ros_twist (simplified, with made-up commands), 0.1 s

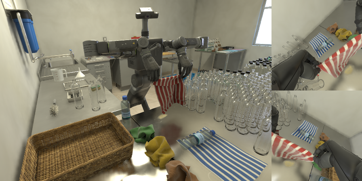R 380 -236 327, -10 16 -98, 97 -19 -14, 0, tips 17 46 122, 22 58 127, 4 52 124, -12 49 121, -27 51 109. L 423 -37 312, -14 0 -99, -96 24 13, 0, tips 14 -41 123, 20 -52 126, 3 -50 126, -13 -47 122, -28 -49 109. Base. Camera 1023 -813 604, -77 52 -38, 57 82 -4

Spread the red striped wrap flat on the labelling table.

right_twist: {linear: {x: -0.096, y: 0.021, z: 0.023}, angular: {x: 0.08, y: 0.34, z: 0.15}}
right_gripper: {position: 0.000}
right_thumb: {thumb_x: 0.009, thumb_y: 0.020, thumb_z: -0.011}
right_index: {index_x: -0.002, index_y: -0.021, index_z: -0.001}
right_middle: {middle_x: 0.000, middle_y: 0.000, middle_z: 0.000}
right_ring: {ring_x: 0.000, ring_y: 0.000, ring_z: 0.000}
right_little: {little_x: 0.000, little_y: 0.000, little_z: 0.000}
left_twist: {linear: {x: -0.086, y: 0.028, z: 0.017}, angular: {x: 0.07, y: 0.37, z: 0.08}}
left_gripper: {position: 0.000}
left_thumb: {thumb_x: 0.000, thumb_y: 0.000, thumb_z: 0.000}
left_index: {index_x: 0.000, index_y: 0.000, index_z: 0.000}
left_middle: {middle_x: 0.000, middle_y: 0.000, middle_z: 0.000}
left_ring: {ring_x: 0.000, ring_y: 0.000, ring_z: 0.000}
left_little: {little_x: 0.000, little_y: 0.000, little_z: 0.000}
cmd_vel: {linear: {x: 0.000, y: 0.000}, angular: {z: 0.00}}
